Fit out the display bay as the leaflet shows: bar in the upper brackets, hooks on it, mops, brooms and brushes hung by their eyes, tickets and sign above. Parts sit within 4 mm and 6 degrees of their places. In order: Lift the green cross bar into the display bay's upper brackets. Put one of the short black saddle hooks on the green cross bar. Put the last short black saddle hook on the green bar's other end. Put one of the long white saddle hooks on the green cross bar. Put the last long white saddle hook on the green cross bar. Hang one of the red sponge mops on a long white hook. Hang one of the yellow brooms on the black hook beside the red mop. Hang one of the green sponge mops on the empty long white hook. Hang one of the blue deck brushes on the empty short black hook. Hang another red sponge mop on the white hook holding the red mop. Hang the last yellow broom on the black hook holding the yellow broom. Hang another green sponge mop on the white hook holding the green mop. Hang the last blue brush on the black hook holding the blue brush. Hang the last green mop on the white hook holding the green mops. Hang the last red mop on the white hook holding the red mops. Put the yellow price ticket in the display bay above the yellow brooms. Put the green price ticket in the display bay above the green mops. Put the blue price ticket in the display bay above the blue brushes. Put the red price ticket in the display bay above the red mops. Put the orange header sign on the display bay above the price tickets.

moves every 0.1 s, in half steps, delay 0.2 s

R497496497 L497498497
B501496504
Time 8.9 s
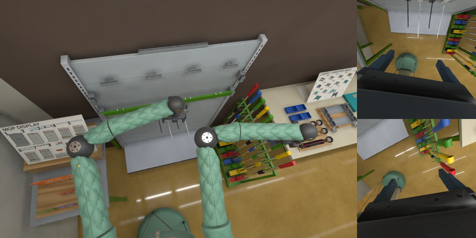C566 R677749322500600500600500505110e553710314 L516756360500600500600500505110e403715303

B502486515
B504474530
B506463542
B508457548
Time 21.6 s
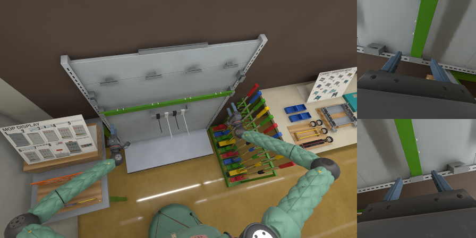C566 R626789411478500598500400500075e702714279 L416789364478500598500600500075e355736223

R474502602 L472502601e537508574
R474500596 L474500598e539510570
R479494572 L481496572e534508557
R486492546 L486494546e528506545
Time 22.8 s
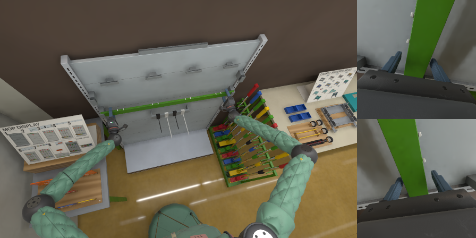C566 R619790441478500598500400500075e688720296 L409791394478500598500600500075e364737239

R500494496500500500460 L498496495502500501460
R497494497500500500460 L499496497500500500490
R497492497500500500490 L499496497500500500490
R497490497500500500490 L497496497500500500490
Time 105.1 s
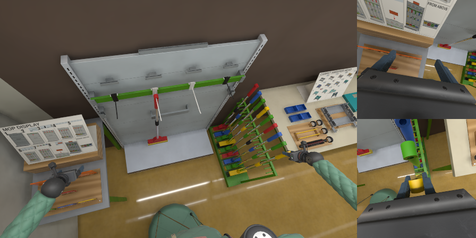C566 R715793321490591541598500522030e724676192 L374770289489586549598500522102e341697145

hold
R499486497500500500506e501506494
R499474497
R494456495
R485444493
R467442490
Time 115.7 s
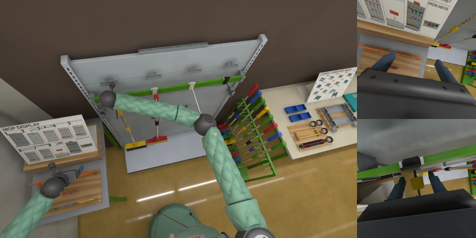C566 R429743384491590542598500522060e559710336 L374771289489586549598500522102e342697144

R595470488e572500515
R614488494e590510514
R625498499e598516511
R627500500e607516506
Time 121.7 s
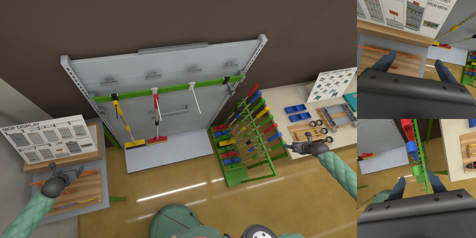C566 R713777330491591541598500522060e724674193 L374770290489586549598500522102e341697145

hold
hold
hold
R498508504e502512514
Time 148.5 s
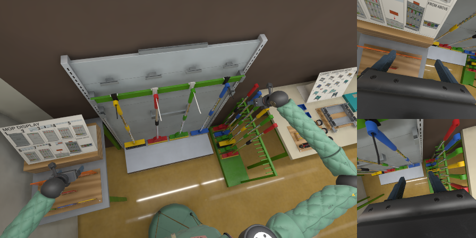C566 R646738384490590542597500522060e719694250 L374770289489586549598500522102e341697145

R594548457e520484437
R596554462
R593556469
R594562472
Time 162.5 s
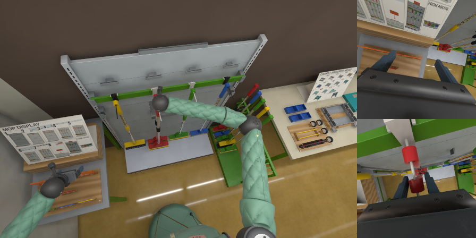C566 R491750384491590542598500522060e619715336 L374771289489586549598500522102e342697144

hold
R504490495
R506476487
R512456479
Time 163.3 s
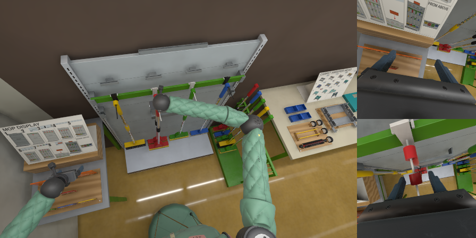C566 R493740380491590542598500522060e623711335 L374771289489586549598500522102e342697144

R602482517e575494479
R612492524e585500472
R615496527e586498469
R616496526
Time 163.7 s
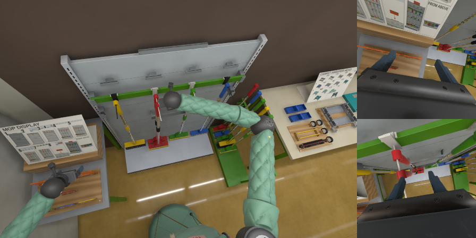C566 R507734380491590542598500522060e635708332 L374770289489586549598500522102e342697144

R614496525
R609496525
R609496525e573500458
R616496526e572494456
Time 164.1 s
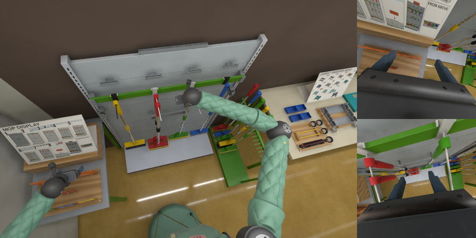C566 R534734386490590542598500522060e659708321 L374770289489586549598500522102e342697144

R616496526e571492453
R616498526
R613494527
R616496526
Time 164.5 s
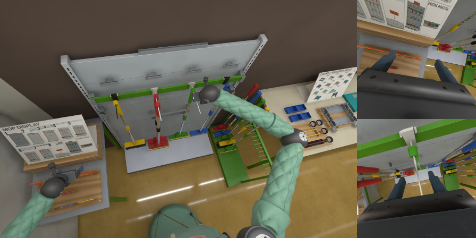C566 R557734392490590542598500522060e675706310 L374770289489586549598500522102e342696144

R612496524
R616496526e548490456
R613496527e546490455
R616494526e541494457
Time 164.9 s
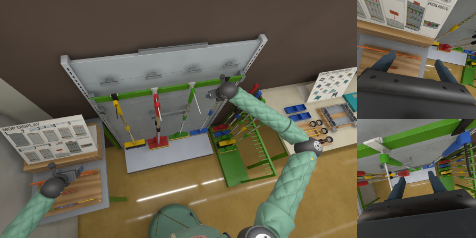C566 R581733397490590542598500522060e688705299 L374771289489586549598500522102e342697144

R616494526e539492458
R616498526
R613496527
R611496526
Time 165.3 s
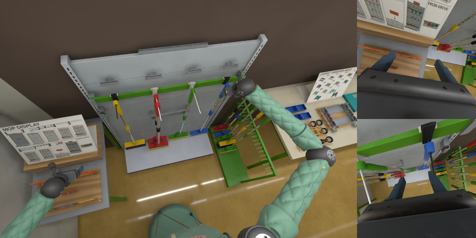C566 R604733402490590542598500522060e698703288 L374771289489586549598500522102e341697144

R608498522
R614500520
R612504513
R611512506
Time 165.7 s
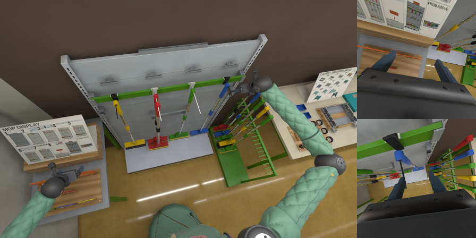C566 R628733407490590542598500522060e704702279 L374770290489586549598500522102e341697144

R612522495e525488463
R609528487
R606536478
R597544469
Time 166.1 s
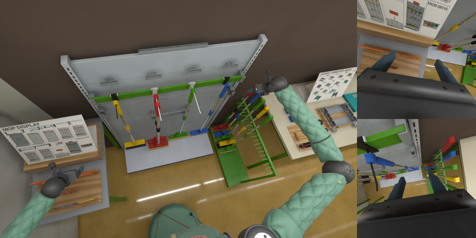C566 R648736408490590542598500522060e709700272 L374770289489586549598500522102e342697144

R593548463
R591552460
R590554457
R589556459
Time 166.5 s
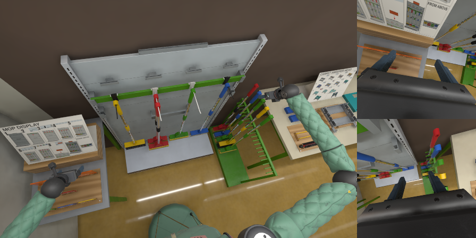C566 R670745403490590542598500522060e715698259 L374770289489586549598500522102e341698144

R585560466
R576570482
R559580505
R541578521498500499500
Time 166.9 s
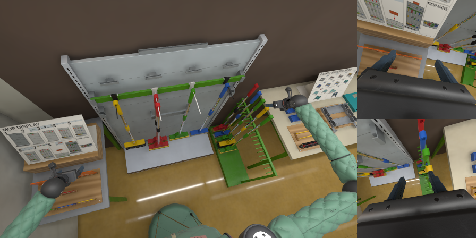C566 R690760394490590542598500522060e720696247 L374770289489586549598500522102e341698145

R520558524
R507536519
R502514505
R501502498
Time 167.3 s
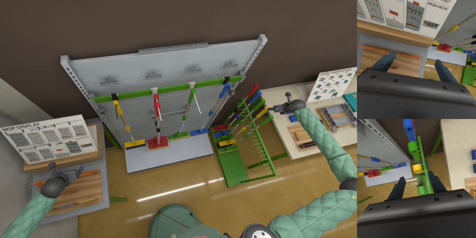C566 R698774398490591541597501522060e718699252 L374770290489586549598500522102e341698145

hold
hold
hold
hold
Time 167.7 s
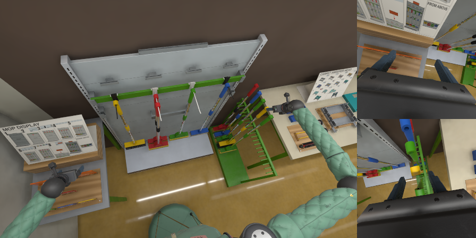C566 R699777399491591541598500522060e718699253 L374770289489586549598500522102e341698144

hold
hold
R495492496
R494492495
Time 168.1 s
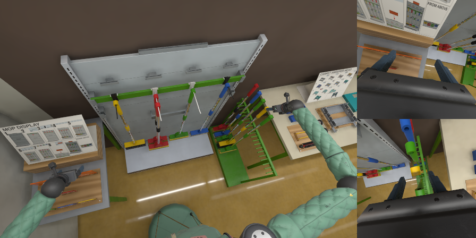C566 R699777399491591541598500522060e717700253 L374770290489586549598500522102e341698145

hold
R497496497
hold
hold
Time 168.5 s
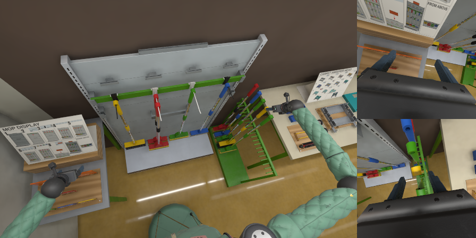C566 R698776399491591541598500522060e718699253 L374770289489586549598500522102e341698145

hold
hold
hold
hold
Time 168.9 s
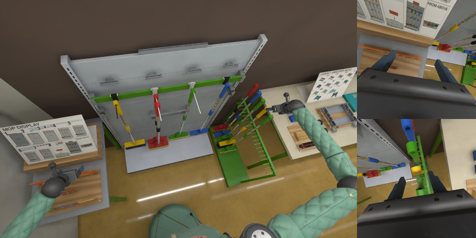C566 R698777399491591541598500522060e718699253 L374770290489586549598500522102e341698145

R497508503
R495524511
R492548523
R493562530
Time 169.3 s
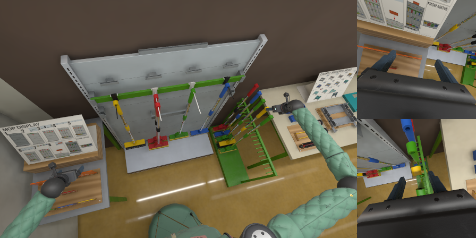C566 R698777399491591541598500522060e717700253 L374770289489586549598500522102e341698145

R493556525
R495540515e482516536
R495518506
R499504502
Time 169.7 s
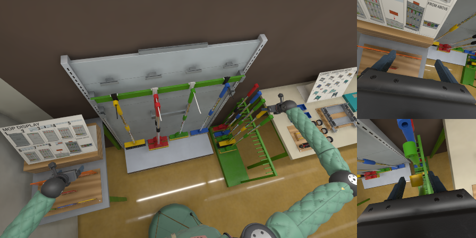C566 R697790405490591541598500522060e714705262 L374770290489586549598500522102e341698145

hold
hold
R496496498500500500460
R498496499500500500460
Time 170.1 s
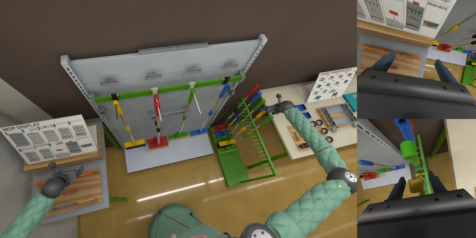C566 R697792406490591541598500522060e713705263 L374770289489586549598500522102e341697144

R499496497500500500460
R499496497500500500460
hold
hold
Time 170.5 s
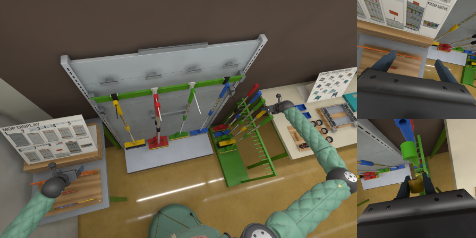C566 R696793407490591541598500522029e713705263 L374770290489586549598500522102e341697145

hold
hold
hold
hold
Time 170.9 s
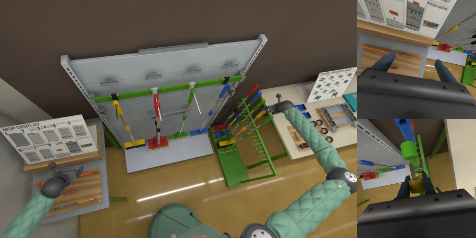C566 R696793406490591541598500522030e713705263 L374770290489586549598500522102e341697145

hold
R497486497500500500506
R497472497
R494452495
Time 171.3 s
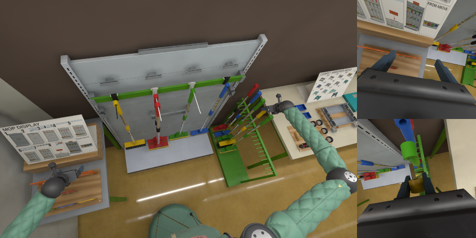C566 R696793406490591541598500522030e713705263 L374770290489586549598500522102e341697145

R485442493
R468444488
R447452485
R424460479
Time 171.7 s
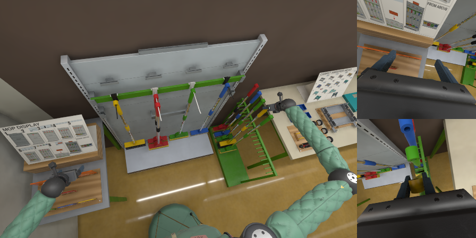C566 R695786406491591540598500522030e714703261 L374770290489586549598500522102e341697144

R411460473
R407448467
R414432461
R419418455
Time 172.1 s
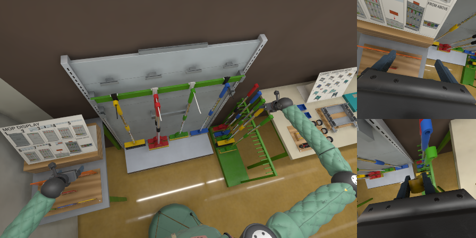C566 R679777402491591541598500522030e715701258 L374770290489586549598500522102e341697145

R424414449
R432424446
R441438445
R448454450
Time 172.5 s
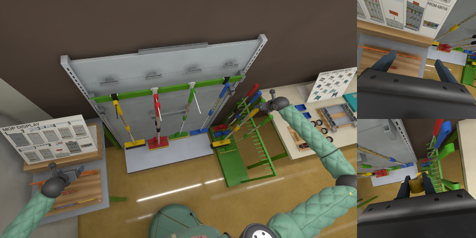C566 R662761393491591541598500522030e717698254 L374770290489586549598500522102e341697144

R452468456
R451474458
R448472455
R437472450
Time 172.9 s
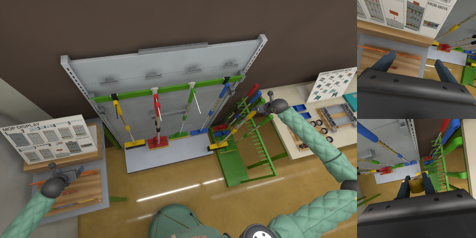C566 R651753384491591541598500522030e718696251 L374770290489586549598500522102e341697145

R423472446
R406478451
R389484459
R380494466e474520567
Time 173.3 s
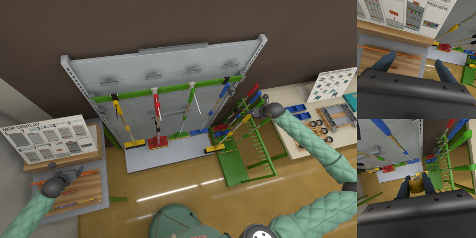C566 R637748374491591541598500522030e718696251 L374770289489586549598500522102e341697145

R381496468e465520574
R377494467e460522579
R378496465e453528584
R380496466e447526588
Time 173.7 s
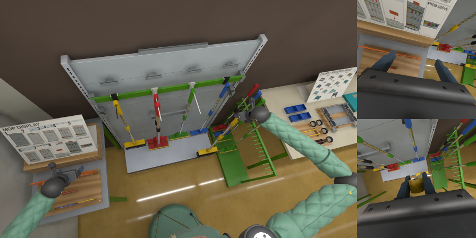C566 R612748368491591541598500522030e712700265 L374770290489586549598500522102e341697145

R375496466
R379494467
R379496467
R381496468
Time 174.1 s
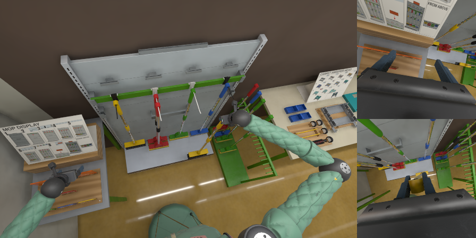C566 R589748362491591541598500522030e705704278 L374770290489586549598500522102e341697145

R379496467e406528596
R381496468e404520593
R377496467e393520592
R377494467e386524587
